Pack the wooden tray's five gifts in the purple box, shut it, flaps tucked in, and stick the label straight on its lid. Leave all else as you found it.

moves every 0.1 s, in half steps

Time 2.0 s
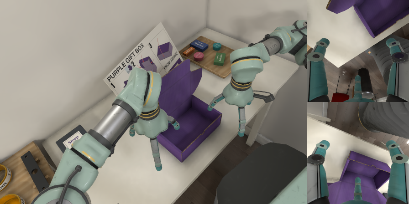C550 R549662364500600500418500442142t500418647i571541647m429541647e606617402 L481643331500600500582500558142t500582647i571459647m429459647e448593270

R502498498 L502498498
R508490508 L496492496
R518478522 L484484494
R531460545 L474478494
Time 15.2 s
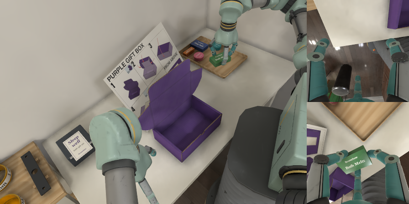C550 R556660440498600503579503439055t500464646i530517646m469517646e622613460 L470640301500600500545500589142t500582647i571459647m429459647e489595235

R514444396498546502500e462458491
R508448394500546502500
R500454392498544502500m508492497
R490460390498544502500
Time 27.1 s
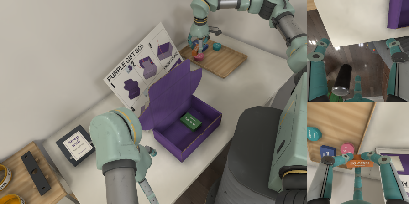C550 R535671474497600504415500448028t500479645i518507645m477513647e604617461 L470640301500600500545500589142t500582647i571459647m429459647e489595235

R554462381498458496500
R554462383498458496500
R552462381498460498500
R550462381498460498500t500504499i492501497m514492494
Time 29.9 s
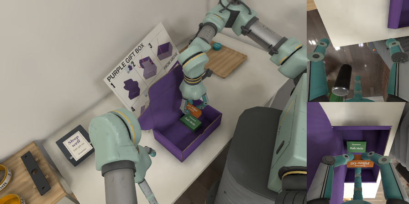C550 R515668380500600500522500402028t500480645i517508645m477514647e555605438 L470640301500600500545500589142t500582647i571459647m429459647e489595235

Re516420474
Re517418466
Re515418460
Rt500502499i490502496e515420454
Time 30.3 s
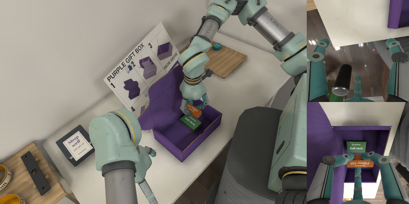C550 R515668380501600501522500402028t500480645i517508645m477514647e558590432 L470640301500600500545500589142t500582647i571459647m429459647e489595235

Re513422448
Re511424442
Re509428436
Re507432430
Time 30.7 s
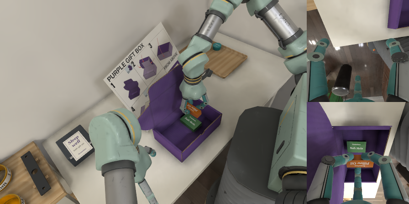C550 R515668380500600500522500402028t500480645i517508644m477513647e561575422 L470640301500600500545500589142t500582647i571459647m429459647e489594235

Re505440426
Re503446424
Re501464444
hold
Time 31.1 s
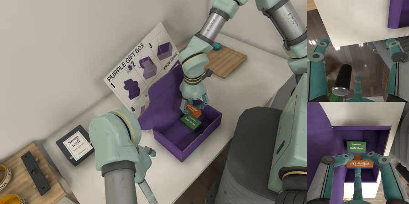C550 R515668380500600501521500402028t500480645i517508644m477513647e562565409 L470640301500600500545500589142t500582647i571459647m429459647e489595235

hold
hold
R506518504e486518514
R506542506e474536528
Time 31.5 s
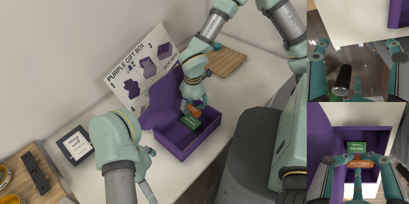C550 R515669381500600500521500402028t500480645i517508644m477513647e562565408 L470640301500600500545500589142t500582647i571459647m429459647e489595235

R506566506e461556539
R504574506498500500500e457566541
R504568502e463564539
R504552500e471554534
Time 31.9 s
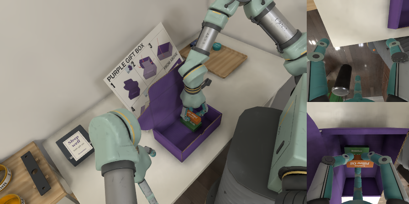C550 R515682382501600500521499402028t500480645i517508644m477513647e556575415 L470640301500600500545500589142t500582647i571459647m429459647e489595235

R504536500e480542526
R504522500e486530518
Rt500502499i491503497m516493493e492520512
R502502500
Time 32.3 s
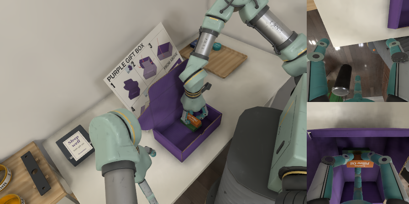C550 R515686381501600500522500402028t500480645i517508644m477513647e553580419 L470640301500600500545500589142t500582647i571459647m429459647e489595235

hold
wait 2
R504498502
R504498504
hold
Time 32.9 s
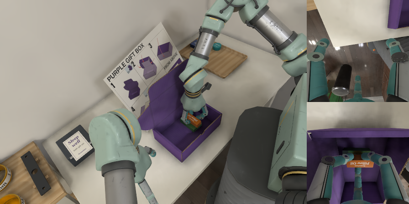C550 R515687382501600500521500402028t500480645i517508644m477513647e553581419 L470640301500600500545500589142t500582647i571459647m429459647e489595235

R504498502
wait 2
Rt500501500i495501499m508496497
R502496500t500499500i499500500m501500500e500510510
Rt500498500i501501500m499501500e500514516
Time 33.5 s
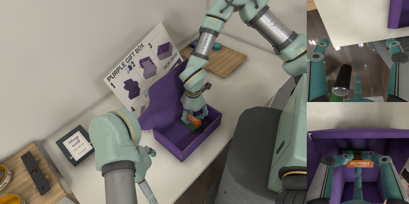C550 R516686382500600500522500402029t500479645i517508645m476514647e553581420 L470640301500600500545500589142t500582647i571459647m429459647e489595235

R504492502t500497500i503502500m498501500e504516520
R504474502t500496500i504503500m497501499e512510522
R506452502t500491501i509506501m494503499e524500524
R518426508500504502500t500483501i516510501m488507499
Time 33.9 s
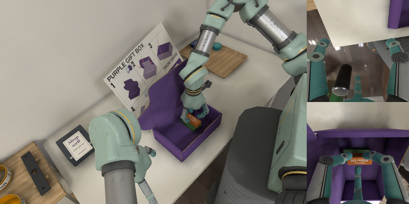C550 R516683382500600500522500402038t500474645i522511645m473516647e555582423 L470640301500600500545500589142t500582647i571459647m429459647e489595235

R536412517502506502500t500478502i520513502m484509500
R566418531502508500500t500482501m488507500
R591432543502508500500
R605444554500510500500i504503500e617488564
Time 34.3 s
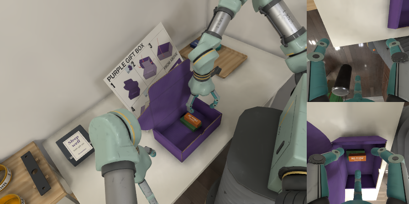C550 R525668387500600501517501401079t500452647i540523647m459524647e570574429 L470640301500600500545500589142t500582647i571459647m429459647e489595235

R609448556500512500500e625504568
R611448556502512500500e629522570
R611448556502510500500e631534564
R609448556502510500500e633554566
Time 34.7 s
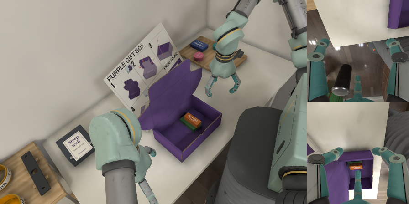C550 R545659397498600501510501401081t500451647i542524647m458524647e595577442 L470640301500600500545500589142t500582647i571459647m429459647e489595235

R609450558502510500500e633564558
R605450566502510500500e629578548
R597452576504510500500e621590542
R581456589502512498500e605598534
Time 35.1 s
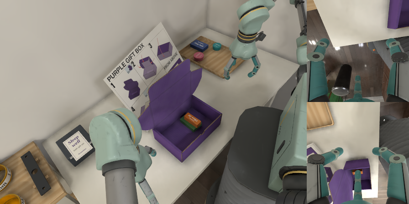C550 R563650409497600502504502400081t500451647i542524647m458524647e620591452 L470640301500600500545500589142t500582647i571459647m429459647e489595235

R560462603502512498500e586594525
R526474614502512498500e556572517
R496484620504510498500
R464498619504510498500
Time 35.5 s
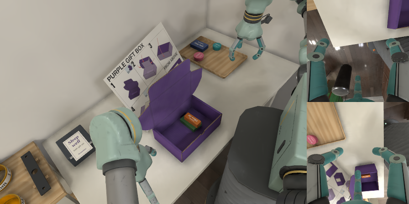C550 R570645429497600502497502400081t500451647i542524647m458524647e632605456 L470640301500600500545500589142t500582647i571459647m429459647e489595235

R442506613504510500500
R426514605504512500500
R416518599504512500500
R409522593504512500500
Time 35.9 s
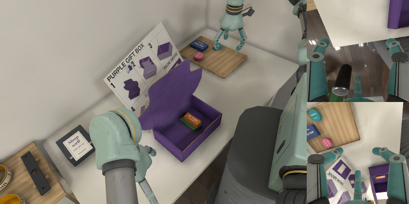C550 R557647449498600503490503401081t500451647i542524647m458524647e627605457 L470640301500600500545500589142t500582647i571459647m429459647e489595235

R405526590504510502500
R405526588504510504500e412486503
R407528589504510504500e410486499
R411528593504510502500e402492496
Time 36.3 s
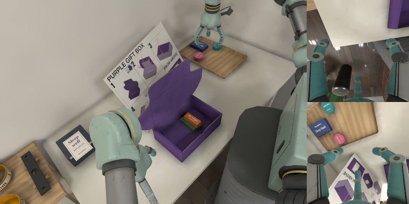C550 R540652465497600504484504401081t500451647i542524647m458524647e612602457 L470640301500600500545500589142t500582647i571459647m429459647e489595235

R414528597504510502500
R422528601504512502500
R434528607506512504500
R462528613506510504500
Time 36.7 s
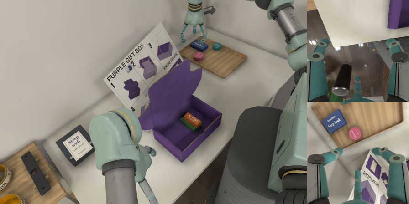C550 R526658482497600505477504403081t500451647i542524647m458524647e595603456 L470640301500600500545500589142t500582647i571459647m429459647e489595235

R498526614504510502500
R544522603
R579522587504504502500
R595538572
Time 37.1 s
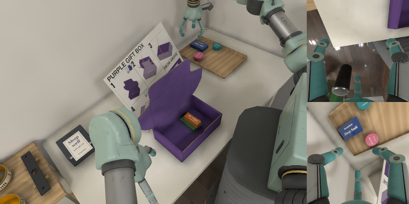C550 R530662502496600507472505404081t500451647i542524647m458524647e590607457 L470640301500600500545500589142t500582647i571459647m429459647e489595235

R589556557
R561564539
R532558521
R510536504
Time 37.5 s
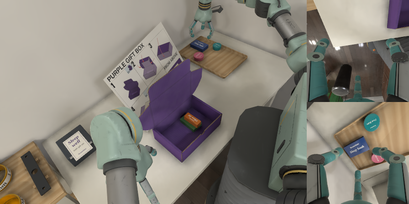C550 R542673510496600507472506404081t500451647i542524647m458524647e599614460 L471640301500600500545500589142t500582647i571459647m429459647e489595235

R502514498
hold
R502496496500500500500
hold
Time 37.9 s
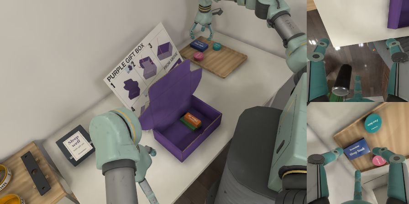C550 R542675510496600508472506404081t500451647i542524647m458524647e599615460 L470640301500600500545500589142t500582647i571459647m429459647e489595235

R500500498
R500516498t500504499i495497499m505497499
R500534498t500502500i498499500m502499500
R500552496500502500500t500504500i495497500m505497500
